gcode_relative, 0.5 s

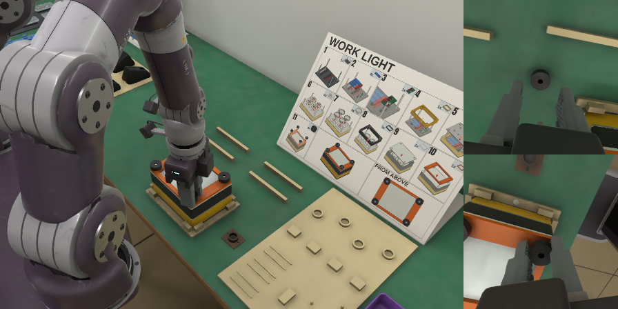R 317 -55 897, 0 0 -100, -88 -48 0, 23. L 445 155 856, 1 1 -100, 1 -100 0, 38. Base. Camera -6 -555 1543, 48 56 -67, 76 -65 0

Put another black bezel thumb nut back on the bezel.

T1 G91 G1 X0.4 Y0.9 Z-1.2 A0.1 B0.2 C-61.0 S14.0
